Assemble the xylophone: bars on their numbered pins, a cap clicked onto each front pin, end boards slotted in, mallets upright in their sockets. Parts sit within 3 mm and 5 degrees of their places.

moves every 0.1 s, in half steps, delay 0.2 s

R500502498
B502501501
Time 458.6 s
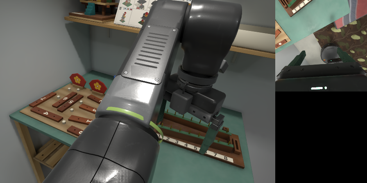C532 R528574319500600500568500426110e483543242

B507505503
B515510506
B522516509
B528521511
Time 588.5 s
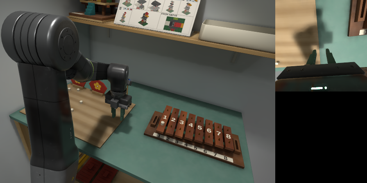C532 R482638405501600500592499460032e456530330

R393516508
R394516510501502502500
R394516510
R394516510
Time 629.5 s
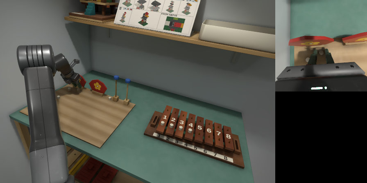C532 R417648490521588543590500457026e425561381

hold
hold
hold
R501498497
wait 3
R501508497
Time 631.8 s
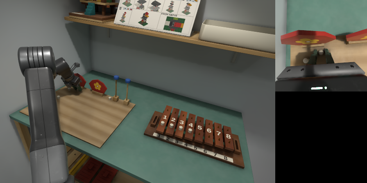C532 R417654490521588543590500457020e424563382

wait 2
R502486499
R505472496
R518468487
R537472474500502500500
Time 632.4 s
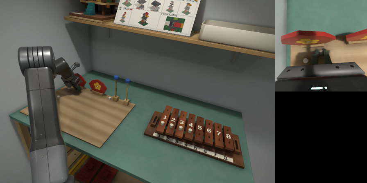C532 R417651490521588543590500457016e425562381

R561480461500504500500
R582486449500506500500
R592488442500506500500
R593488439500508500500
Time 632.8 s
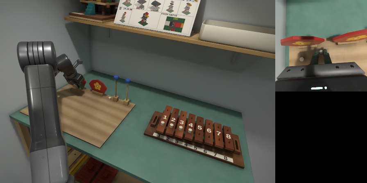C532 R428646484521588543590500456016e431554375

R593490439498508501500
R595490438498508501500
R595490438500508500500
R593488439500510500500
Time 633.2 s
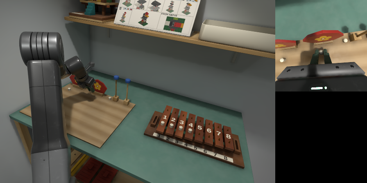C532 R448644471523588541587500451016e441545365

R594488441498510501500
R596490440498508501500
R595490438499508498500
R593488439499508498500
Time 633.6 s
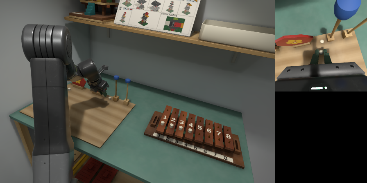C532 R469641458525589539584501445016e450539356

R594490441500508500500
R596490440500508500500
R596488440500508500500
R593490439499510498500
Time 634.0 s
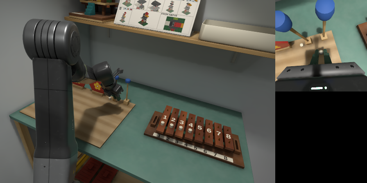C532 R490638445527588538580501441016e457535347

R593490439499510498500
R594490441500508500500
R596488440500508500500
R596490440499510498500
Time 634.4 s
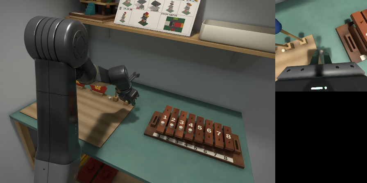C532 R510636432530588536576500435016e462533340

R596490440499510498500
R596488440500508500500
R594488441500508500500
R594490441499508498500
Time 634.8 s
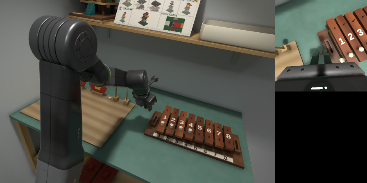C532 R531633419532588534572500431016e468532336

R596490440499508498500
R595490438500510500500
R596490440500510500500
R594492441499508498500
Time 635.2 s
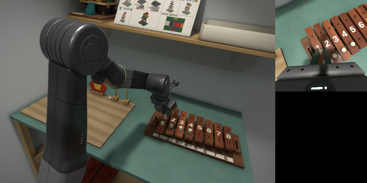C532 R552630406534588532568500426016e474533334

R592494442499508498500
R588496443500506500500
R575510452500506500500
R557520462
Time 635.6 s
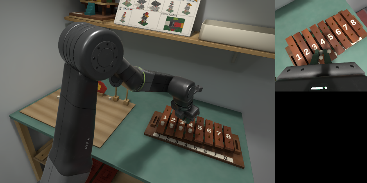C532 R573628393536588530563500422016e483535333

R534528478
R515526491
R505518497
hold
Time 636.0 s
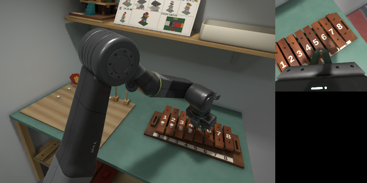C532 R583633386537588529562500421016e489538335

hold
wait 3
R500504500
hold
hold
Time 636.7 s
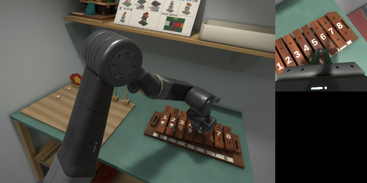C532 R583634386537588529562500421016e490538335

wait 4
R502504499
R504508498
R504510498
R501510497
R501512497
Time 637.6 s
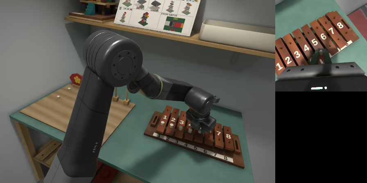C532 R584635387537588529562500421016e490538335

R501512497
R502510499
hold
hold
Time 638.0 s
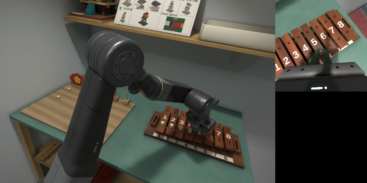C532 R583637386537588529562500421016e491538336

R501500497
hold
hold
R502514499
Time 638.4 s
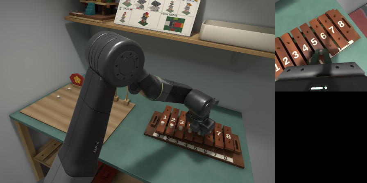C532 R583637387537588529562500421016e491538336

R502526499
R501530497
R501534497
hold
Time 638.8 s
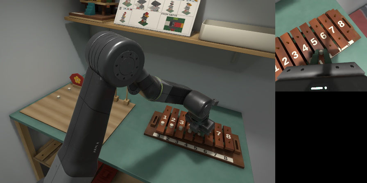C532 R583639387539587530561500421017e491539336

hold
R501516497
R501504497
R501500497
hold
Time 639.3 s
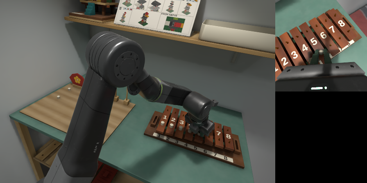C532 R583639387538587530562500421016e491539336

R501498497
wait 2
R501500497500500500513
R501502497
hold
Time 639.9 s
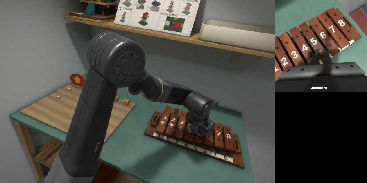C532 R583639387538588529562500421016e491539336

hold
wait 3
R502488499
R500472500500500500503
R486456504
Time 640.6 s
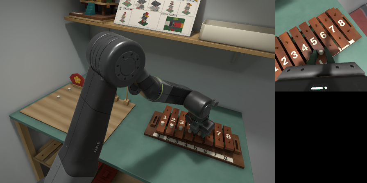C532 R583638386537588529562500421029e491538336

R468452513498498501500
R440458523498492501500
R419474534496490502500
R405490538495488503500
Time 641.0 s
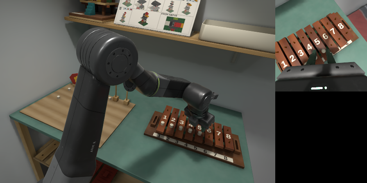C532 R578628389537588529563499422032e483535333

R402502541495484503500
R402510541495484503500
R403514538493484503500
R403514538493482503500
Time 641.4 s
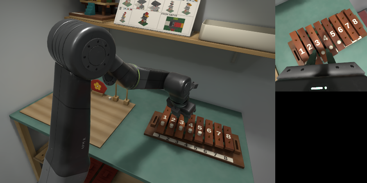C532 R557626398533590529570497429032e472532330

R402514541495482503500
R402514541495484503500
R401514539495484504500
R401514539495484504500
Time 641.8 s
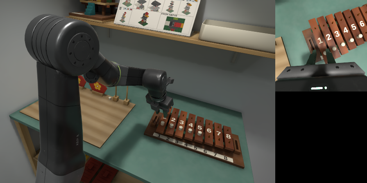C532 R535629407528592528579494439032e465531330

R402514541495484504500
R402514541496482502500
R404514540496482502500
R402514541495482504500
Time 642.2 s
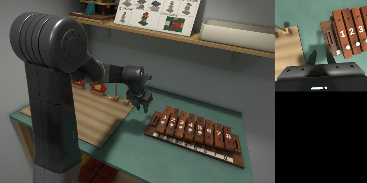C532 R512632416523593527586493449032e460531331

R402514541495482504500
R402514541497484504500
R402512541497484504500
R402514541497482504500
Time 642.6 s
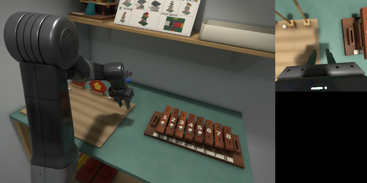C532 R490634425519595527592493461032e456531335

R402514541497482504500
R402512541498482505500
R402512541498482505500
R402514541497482504500
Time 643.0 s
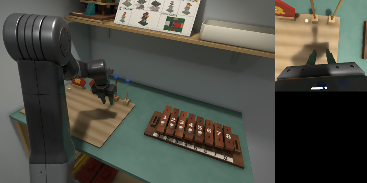C532 R468637435513596526596494474032e451533341

R402514541497484504500
R402512541497484504500
R402512541500482504500
R401512539500482504500
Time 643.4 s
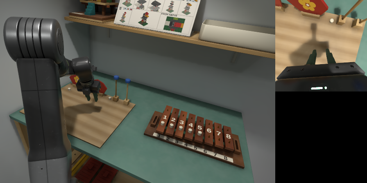C532 R446640444508596525599495486032e443537350

R403512538499482503500
R402512541499482503500
R402512541500482504500
R406512539500484504500
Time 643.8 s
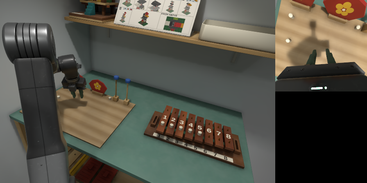C532 R423642453503597525600497500032e435542358

R411512537499486503500
R422512532501488502500
R437512525502492504500
R458514515
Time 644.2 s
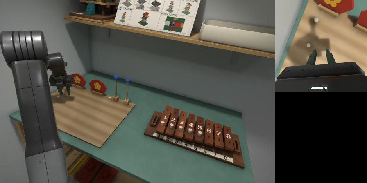C532 R403645462498597524599499512032e425549366

R479518507501498502500
hold
R500504500
R501500497500500500500
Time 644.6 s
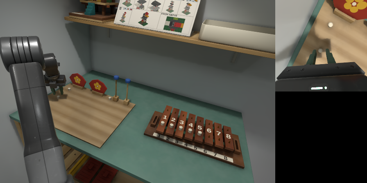C532 R394648465496597525599500515032e422552369

hold
R501502497
R502510499
R501518497
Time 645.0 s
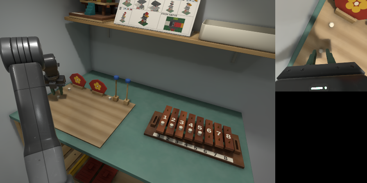C532 R394648465496597525599500515032e422553369

R501522497
R501522497
R502516499
R502510499
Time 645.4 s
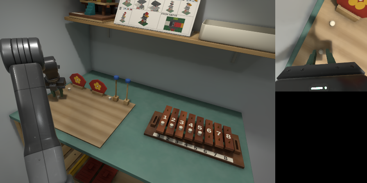C532 R394653465496597524599500515032e421554371

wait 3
R501500497
hold
R500498496
hold
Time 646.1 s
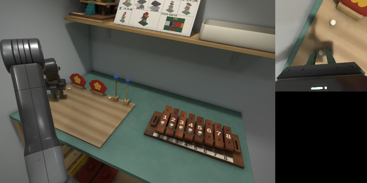C532 R394654465496597524599500515032e421554371

hold
hold
R502500499500500500468
hold
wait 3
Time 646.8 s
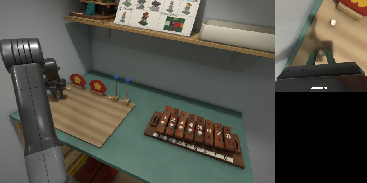C532 R394654465496597524599500515032e421554371

hold
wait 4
R501486497
R505472496
R520468491
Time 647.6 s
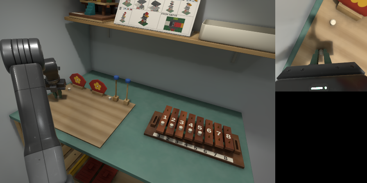C532 R394653465496597524599500515016e421554371

R538472482500502500500
R564480472500504500500
R587484464500506500500
R598486459500508500500
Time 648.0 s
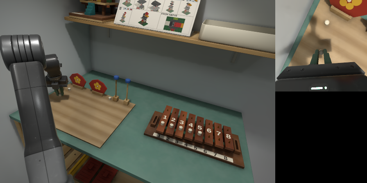C532 R402647462497597525599500514016e427549366

R601488455500508500500
R601488457499508498500
R603488456497508499500
R601488457498508501500
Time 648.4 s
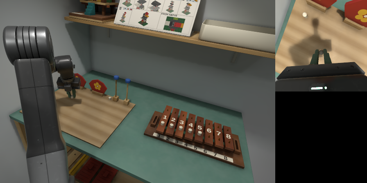C532 R424644453498597525600500508016e437541357

R601488457500508500500
R601488455499508498500
R601488455499508498500
R601488457499510498500
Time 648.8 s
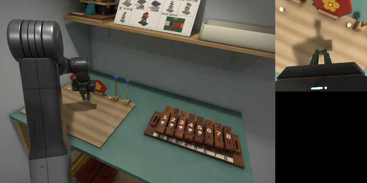C532 R447641443499597524600501502016e447536349

R603488456500510500500
R601488457500508500500
R601488457499508498500
R601488457499508498500
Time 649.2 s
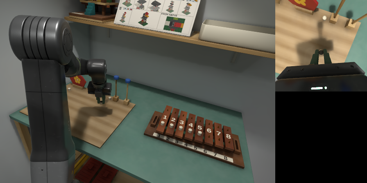C532 R469638434500597524600501495016e454533341

R601488457500508500500
R601488457500508500500
R601490457499510498500
R601490457499510498500
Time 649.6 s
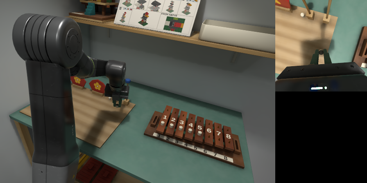C532 R491635425502597524599501489016e460532336

R601488457499508498500
R603488456499508498500
R603488456500508500500
R601488457500508500500
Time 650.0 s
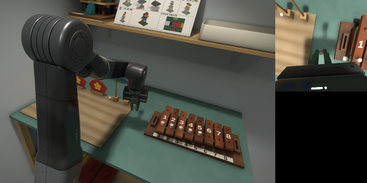C532 R514632415504597524598500482016e465532334

R601490457499508498500
R601490457499508498500
R601488457500510500500
R601488457500510500500
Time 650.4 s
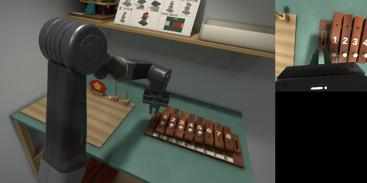C532 R536629406505597523597500477016e473533335

R601490457499508498500
R601490457499508498500
R601490457502508499500
R601490457502508499500
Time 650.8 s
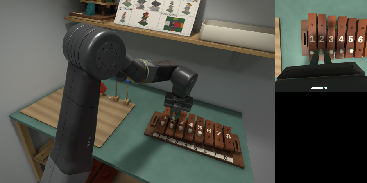C532 R559626397507597523595500470016e483536336

R601494457500508500500
R600504458500508500500
R594514461499506498500
R575528467499504498500
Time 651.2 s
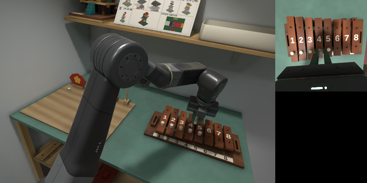C532 R581625388508597523593501465016e497541338

R552540478
R527540487502502499500
R511532495
R503518496
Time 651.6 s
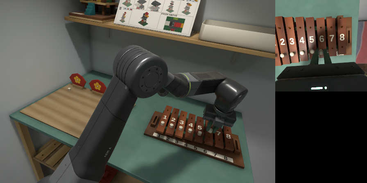C532 R593632383509597523593500463016e506547339

hold
hold
hold
hold
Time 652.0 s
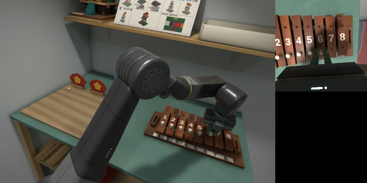C532 R593634383509597523593500462016e507547339

hold
R502502499
hold
hold
R502502499
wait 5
R501504497
R501508497
R501512497
R501512497
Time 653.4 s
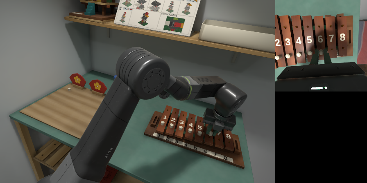C532 R593635383509597523593500462016e507547339

R499512498
R500512500
R502508499
hold
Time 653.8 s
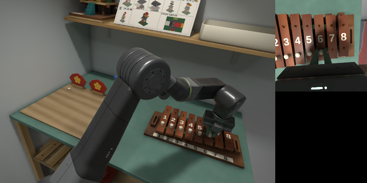C532 R593637383509597523593500462016e507548340

R501502497
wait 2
R502514499
R502526499
R501532497
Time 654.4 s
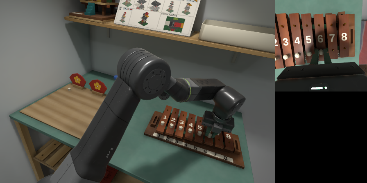C532 R593638383510597523593500462016e508548340

R501536497
R501530497
R501526497
R501516497
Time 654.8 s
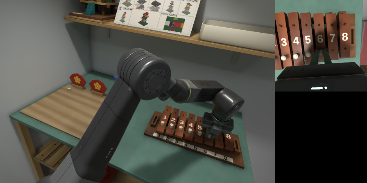C532 R593639383510597524593499462016e508548340

R501504497
R501500497
R501498497
hold
hold
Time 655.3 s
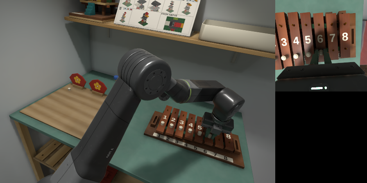C532 R593639383509597523593500462016e508548340

hold
R501500497500500500513
R501502497
hold
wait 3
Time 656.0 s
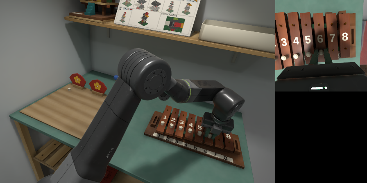C532 R593639383510597523593500462029e508548340

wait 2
R502488499
R498472501500500500503
R482462508
R465464519500498500500
R438476533501494502500
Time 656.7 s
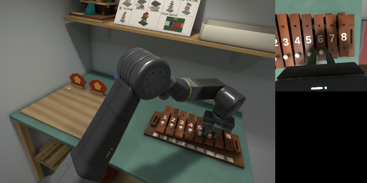C532 R592635383510597523593500462029e505546339

R420490546503492501500
R409500551503490501500
R405506553504490503500
R405508553504490503500
